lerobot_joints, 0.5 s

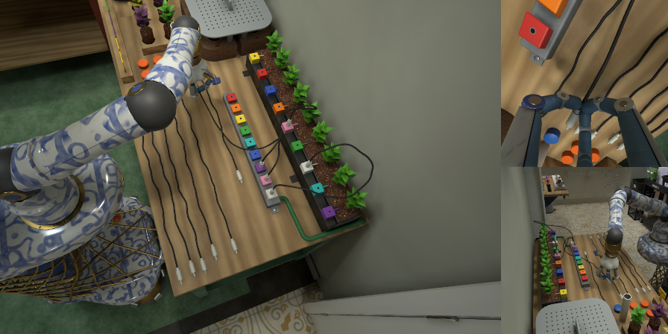R joints 8 65 67 88 115 -71 65, 524 257 58, 5 -4 -100, -100 -9 -4, 1, tips 0 -13 132, 2 2 132, -8 6 131. Torso joints 505. Base. Camera 379 -404 929, 23 36 -90, 93 -35 9
{"j1.pos": 8.4, "j2.pos": 64.5, "j3.pos": 66.9, "j4.pos": 87.7, "j5.pos": 114.8, "j6.pos": -71.4, "j7.pos": 65.3, "grip.pos": 1, "thumb_x.pos": 0.0, "thumb_y.pos": -13.1, "thumb_z.pos": 132.2, "index_x.pos": 1.9, "index_y.pos": 2.3, "index_z.pos": 132.2, "middle_x.pos": -8.1, "middle_y.pos": 5.7, "middle_z.pos": 131.3, "t1.pos": 504.9, "forward.pos": 0.0, "left.pos": 0.0, "turn_left.pos": 0.0}

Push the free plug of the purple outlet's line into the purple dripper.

{"j1.pos": 4.1, "j2.pos": 51.5, "j3.pos": 69.3, "j4.pos": 84.0, "j5.pos": 111.7, "j6.pos": -84.8, "j7.pos": 56.8, "grip.pos": 12, "thumb_x.pos": 0.0, "thumb_y.pos": 7.6, "thumb_z.pos": 116.0, "index_x.pos": -23.1, "index_y.pos": -13.6, "index_z.pos": 103.1, "middle_x.pos": 14.0, "middle_y.pos": -8.3, "middle_z.pos": 107.2, "t1.pos": 504.3, "forward.pos": 0.0, "left.pos": 0.1, "turn_left.pos": 0.0}
